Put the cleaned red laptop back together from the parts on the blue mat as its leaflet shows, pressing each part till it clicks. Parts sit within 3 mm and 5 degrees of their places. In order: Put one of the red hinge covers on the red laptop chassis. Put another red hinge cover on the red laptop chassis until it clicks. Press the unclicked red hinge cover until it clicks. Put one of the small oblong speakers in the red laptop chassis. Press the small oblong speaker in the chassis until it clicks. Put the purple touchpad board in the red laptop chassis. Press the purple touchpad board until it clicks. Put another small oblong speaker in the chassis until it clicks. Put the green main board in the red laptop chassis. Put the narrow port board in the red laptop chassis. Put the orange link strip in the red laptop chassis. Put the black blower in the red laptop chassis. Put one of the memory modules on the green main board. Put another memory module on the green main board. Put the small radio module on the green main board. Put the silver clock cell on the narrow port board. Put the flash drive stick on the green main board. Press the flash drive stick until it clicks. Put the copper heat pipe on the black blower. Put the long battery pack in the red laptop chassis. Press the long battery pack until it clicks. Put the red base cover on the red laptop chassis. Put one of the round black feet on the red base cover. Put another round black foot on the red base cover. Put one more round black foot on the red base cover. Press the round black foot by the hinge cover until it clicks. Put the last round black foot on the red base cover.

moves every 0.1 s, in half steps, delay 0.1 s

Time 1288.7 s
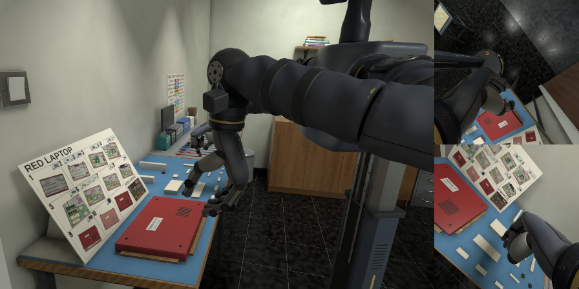C517 R487587501500600500400500491000t521544581i517548624m506544574r490540567l478539560e564544566 L496555348438577512424437516031t515476624i521430625m504431625r488431622l472428610e567514302

L521464433500496503500
L517472445
L512480461500498500500
L508488476500498500500
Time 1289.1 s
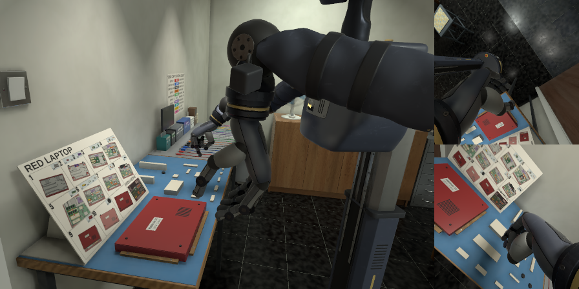C517 R487587501500600500400500492000t521544581i517548624m506544574r490540567l478539560e564544566 L500548336437576511425436514031t515476624i521430625m504431625r488431622l472428610e578510300

L503494490
hold
hold
Ri500498500
Rt500500507i499506502
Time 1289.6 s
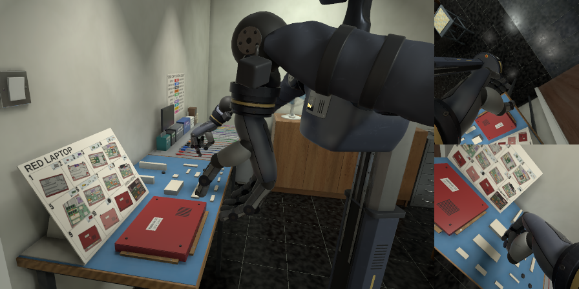C517 R487587501500600500400500492000t521544581i517548624m506544574r490540567l478539560e564544566 L501548334436576511425435514031t515476624i521430625m504431625r488431622l472428610e579510300

Rt498492529i497526505
Rt496468542i498546502
Rt495450534i499548497l501500500
Rt497457515i501533495
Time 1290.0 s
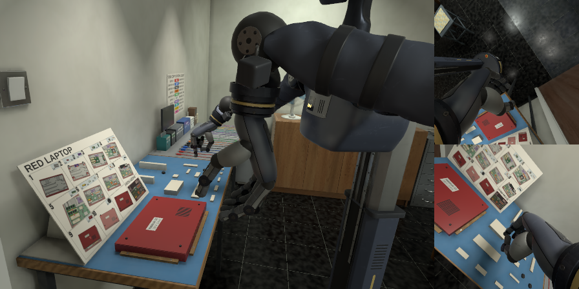C517 R487587501500600500400500492020t518527618i515581629m506544574r490540567l478539560e564544566 L501548334436576511425435514031t515476624i521430625m504431625r488431622l472428610e579510300

Rt498473500
Rt499488497i500505498
hold
R500498503500502500500t500505500i500496501
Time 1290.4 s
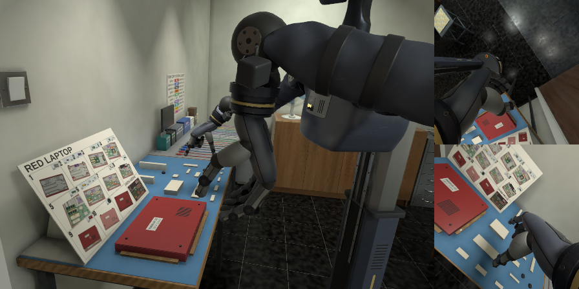C517 R487587501500600500400500492068t515491624i515605624m506544574r490540567l478539560e564544566 L501548334436576511425435514031t515476624i521430625m504431625r488431622l472428610e579510300

R502494517500510500500t500515501i500488502
R505490534500520500500t500515498i500483496
R506490552500532500500t500512493i500486495
R508496569500542500500t501512485i500488485
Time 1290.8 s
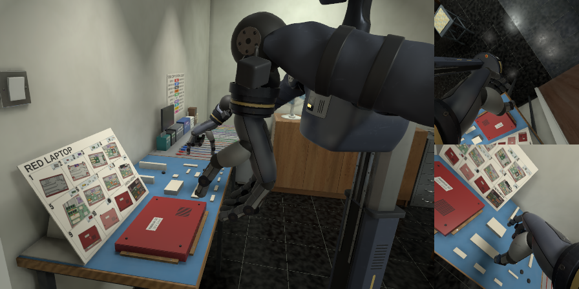C517 R487586505500600500400500499051t515502624i515592625m506544574r490540567l478539560e565542567 L501548334436576511425435514031t515476624i521430625m504431625r488431622l472428610e579510300

R508504579500548500500t501510485i501489486
R508510584501552498500t501512489i501490489
R509516587501554498500t501512495i501490496
R508522589502554501500t500504499i500498499r500500499
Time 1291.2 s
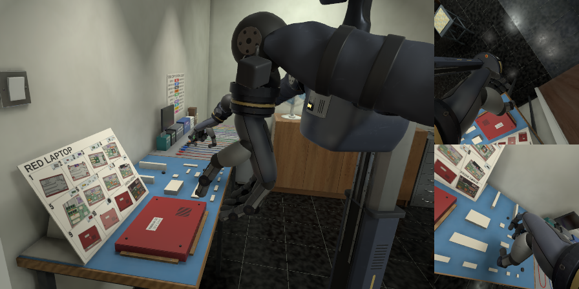C517 R489587524500600499408500539026t516518607i516575608m506544574r490540567l478539560e571534571 L501548335436576511425435514031t515476624i521430625m504431625r488431622l472428610e579510300

R509528587502554501500t501510497i502490496m500500498r500500497l500501498
R509536587501554498500t501500500i500497500m501500500r499500500l501500500e511514496
R508548584501552498500t501500500i500498501m500500501r500500501e509524492
R508556579501548498500t500498501i500501502m500500501l500500501e505534486
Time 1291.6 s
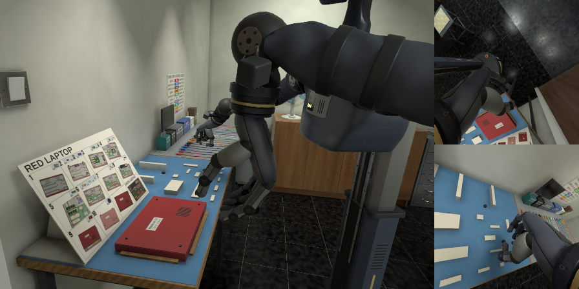C517 R490594544500600500432500573015t517526606i517567606m506543573r490540565l479539559e574536570 L501548334436576511425435514031t515476624i521430625m504431625r488431622l472428610e579510300

R509568570501544498500t500509498i502490497m500500498r500500498l500500498
R507576560502538501500t500501500i500500501m500501500r499500500l500500499
R504582544502528501500i499503501m500500501l500500501
R503580530500518500500r500500501l500500501
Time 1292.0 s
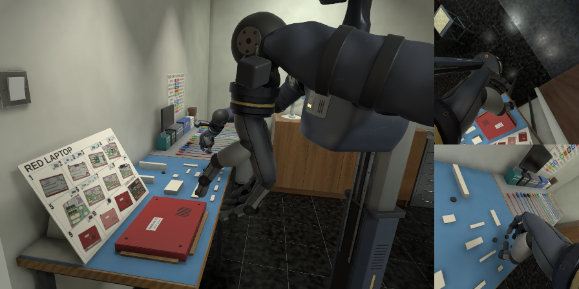C517 R491607557500600500455500589009t517529605i518563606m506544573r490540565l479539558e576544567 L501548334436576511425435514031t515476624i521430625m504431625r488431622l472428610e579510300

R502572517500512500500
R501558508
R500542503
R500526500 L501500498
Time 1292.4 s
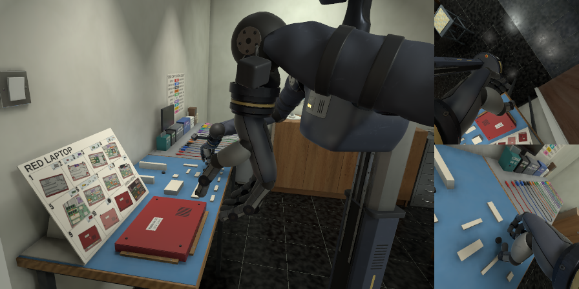C517 R491624562500600500465500594016t517525606i517569608m506544575r490540566l478539560e575554561 L501548334436576511425435514031t515476624i521430625m504431625r488431622l472428610e579510300

R500512500
hold
R500500500
hold
hold
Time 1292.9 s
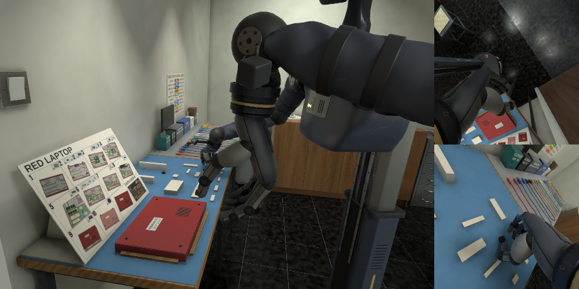C517 R491627562500600500464500593016t517525606i517569608m506544575r490540566l478539560e575555560 L501548334436576511425435514031t515476624i521430625m504431625r488431622l472428610e579510300

hold
R500510500501502498500
R498518499e492508494
R500520497e494506495
R500516500
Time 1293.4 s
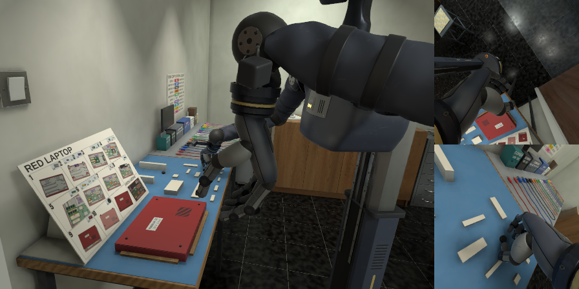C517 R491629562501600500465500594016t517525606i517569608m506544575r490540566l478539560e574557559 L501548334436576511425435514031t515476624i521430625m504431625r488431622l472428610e579510300

hold
R500502500
hold
hold
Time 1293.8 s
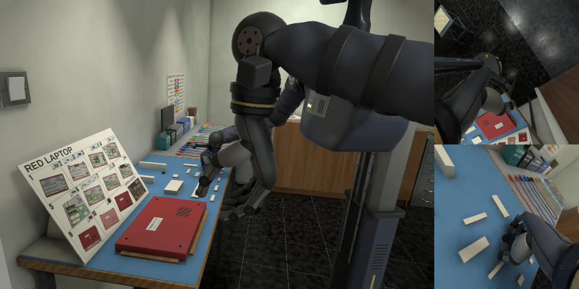C517 R491631562501600500465500594016t517525606i517569608m506544575r490540566l478539560e574557559 L501548334436576511425435514031t515476624i521430625m504431625r488431622l472428610e579510300

Rt500504500i501496500
Rt500505500i501495500
Ri501495500
Ri500495500
Rt500501500i500495500
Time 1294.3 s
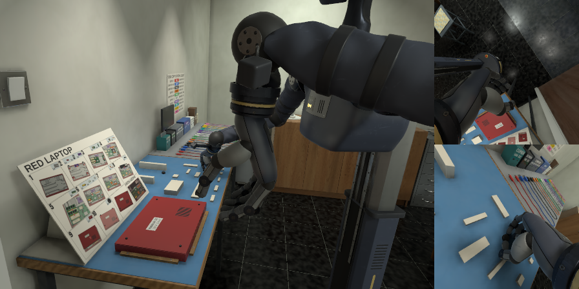C517 R491631562501600500465500594008t517530606i518563608m506544575r490540566l478539560e574557559 L501548334436576511425435514031t515476624i521430625m504431625r488431622l472428610e579510300

Rt500501500i500495500
Rt500503500i501495500
Rt500501500i500497500
Rt500501499i500498498m500500499
Rt501503498i501496497m500500497r500500498l501500498
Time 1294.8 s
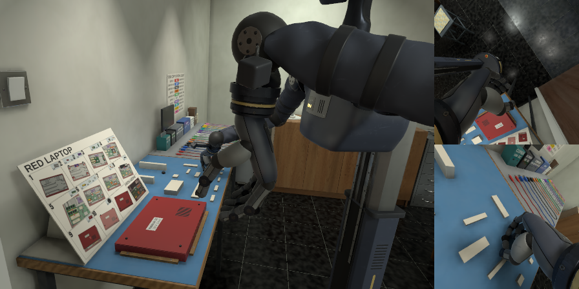C517 R491631562500600500465500594005t517531607i518559609m506543574r490540566l478539560e574557559 L501548334436576511425435514031t515476624i521430625m504431625r488431622l472428610e579510300

Rr500500497
Rt500504498i501495498m500500497r500500497l501500497
Rt500504498i501494498m500500497r500500497
Rt500505497i501493497m500500497r500500497l500500498
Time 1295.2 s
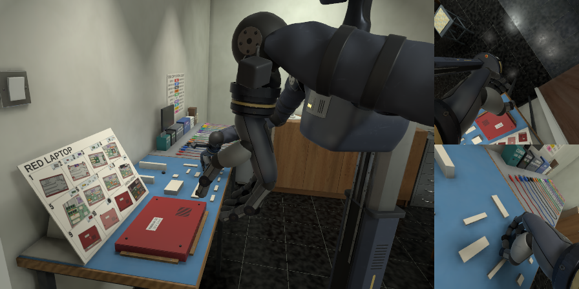C517 R491631562501600500465500594005t518532607i518560608m506544571r490540563l479539557e574557559 L501548334436576511425435514031t515476624i521430625m504431625r488431622l472428610e579510300

Rm500500497r500500497l500500498
R500500500
R500490500t500506497m500500497r500501497l501501498
R500478497
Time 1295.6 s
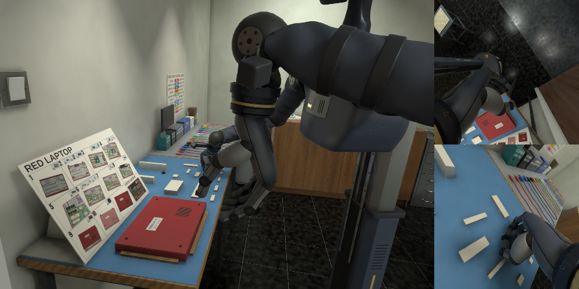C517 R491630562501600500465500594004t518532607i518560608m506544568r490540560l479539555e574557559 L501548334436576511425435514031t515476624i521430625m504431625r488431622l472428610e579510300

R495466484500498500500i501492496m500500497r500501498l500501498
R487460465500492500500
R477462442500488500500m500501498r500501498l500501498
R468468423500484500500
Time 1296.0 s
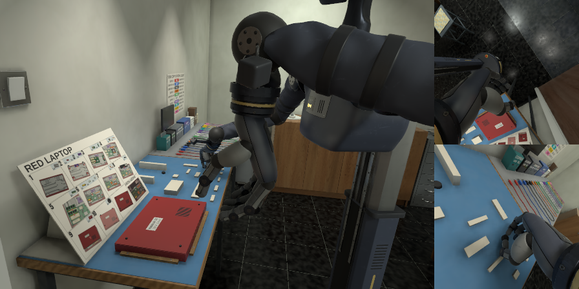C517 R489623557500600501462500592004t518532607i518560608m506544564r490541558l479540552e573556559 L501548334436576511425435514031t515476624i521430625m504431625r488431622l472428610e579510300

R464474409500482500500
R463480406500480500500m500501499r499501499l500501499e459526471
R462484405498480499500e456526469
R462486405498480499500e455530463
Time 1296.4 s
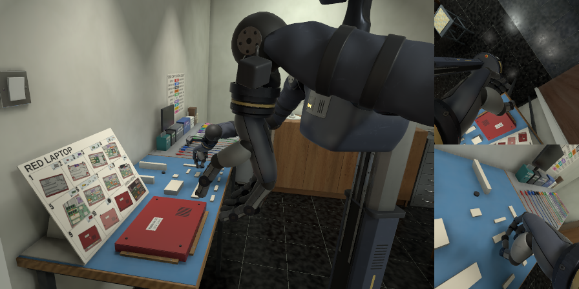C517 R483618539500600501451499587005t518532607i518560608m506545563r490542556l479541551e567561555 L501548334436576511425435514031t515476624i521430625m504431625r488431622l472428610e579510300

R464490405500480500500e454530458
R464490405500480500500
R463492404499482502500
R463494404499482502500
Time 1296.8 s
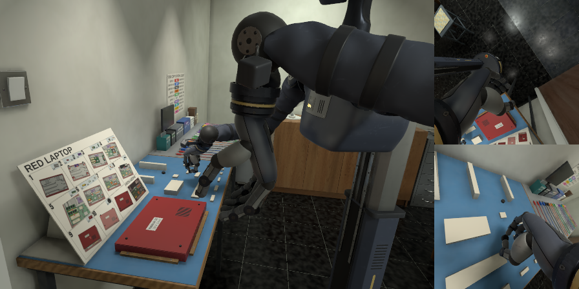C517 R476615518501600501438500578005t518532607i518560608m506545563r490542556l478542551e557567545 L501548334436576511425435514031t515476624i521430625m504431625r488431622l472428610e579510300

R462494405500480500500
R462494405500480500500e450512447
R464496405500480500500e450508447
R464496405499480502500e453508444
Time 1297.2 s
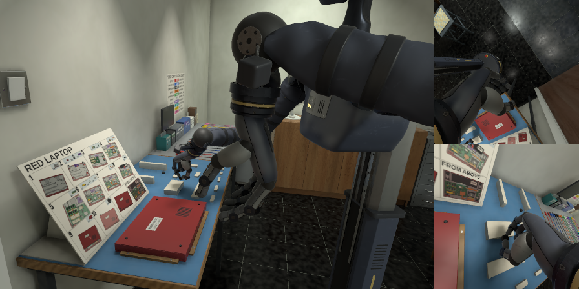C517 R468614496501600501427500569005t518532607i518560608m506545563r490542556l478542551e547572532 L501548334436576511425435514031t515476624i521430625m504431625r488431622l472428610e579510300

R463498404497480500500e456506439
R463498404498480499500e456500436
R463498404500480500500e456496436
R462500405499480502500
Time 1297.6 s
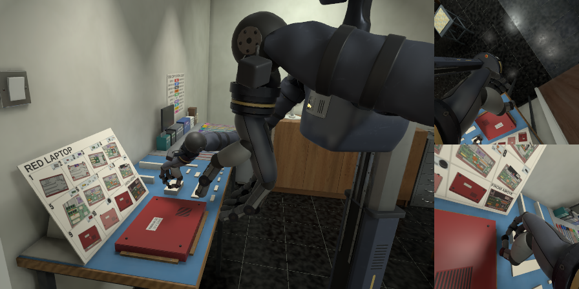C517 R460614474501600500418501557005t518532607i518560608m506545563r490542556l478542551e537573518 L501548334436576511425435514031t515476624i521430625m504431625r488431622l472428610e579510300

R463500406499480502500
R464500405499480502500
R463502404499480502500
R463504404499482502500
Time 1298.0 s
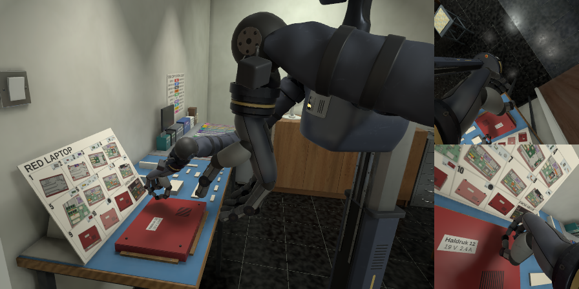C517 R452614450501600500409500541005t518532607i518560608m506545563r490542556l478542551e527570499 L501548334436576511425435514031t515476624i521430625m504431625r488431622l472428610e579510300

R463504404500482500500
R463506406500480500500e467466425
R466510409499480502500e464456432
R467512415499482502500e461446435
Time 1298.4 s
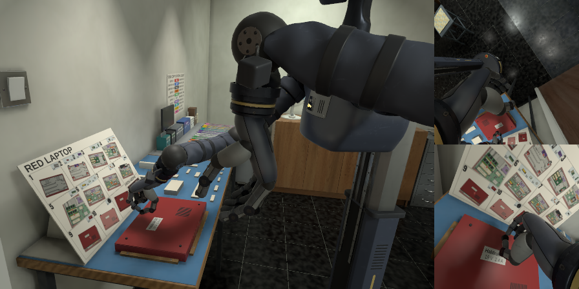C517 R444615429501600501404501528005t518532607i518560608m506545563r490542556l478542551e520562481 L501548334436576511425435514031t515476624i521430625m504431625r488431622l472428610e579510300

R473514429499486502500e468446440
R478516446499488502500e478454446
R487518470e488472463
R494518491e497488480
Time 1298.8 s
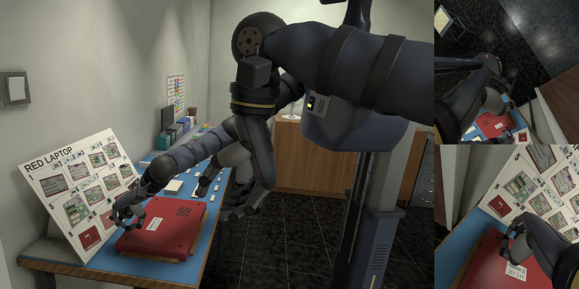C517 R440618415500600501402500518005t518532607i518560608m506545563r490542556l478542551e516554471 L501548334436576511425435514031t515476624i521430625m504431625r488431622l472428610e579510300

R498512499e500496493
hold
hold
hold
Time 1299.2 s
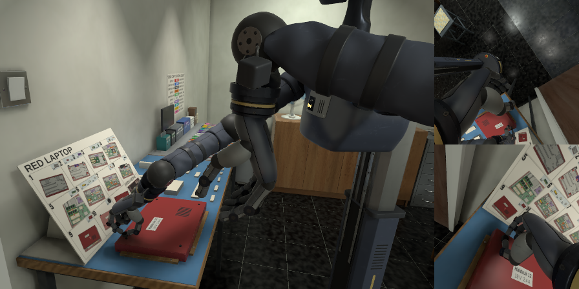C517 R439621413500600500402500517005t518532607i518560608m506545563r490542556l478542551e516552468 L501548334436576511425435514031t515476624i521430625m504431625r488431622l472428610e579510300

hold
R503508502498498499500
R505514504
R503516502e499498502
R502512501e496494499
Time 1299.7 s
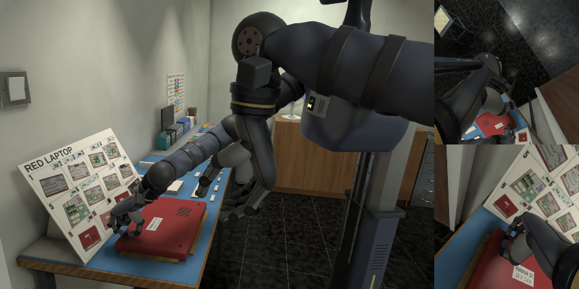C517 R440622414501600500401501516005t518532607i518560608m506545563r490542556l478542551e516553469 L501548334436576511425435514031t515476624i521430625m504431625r488431622l472428610e579510300

R502512501e498496499
R502516501e499496494
R500520500e502496491
R500522500e503496490
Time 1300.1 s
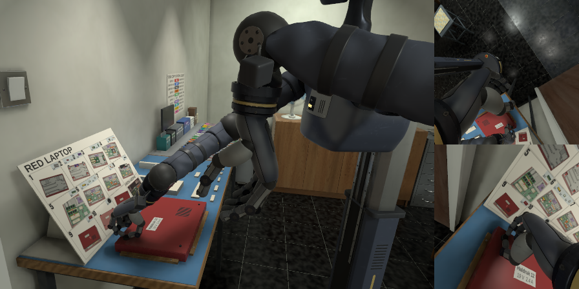C517 R440623414500600500401500516005t518532606i518559607m506545563r490542556l478542551e515551468 L501547334436576511425435514031t515476624i521430625m504431625r488431622l472428610e579510300

R500526500e504498488
R500528500e504498488
Re504502491
hold
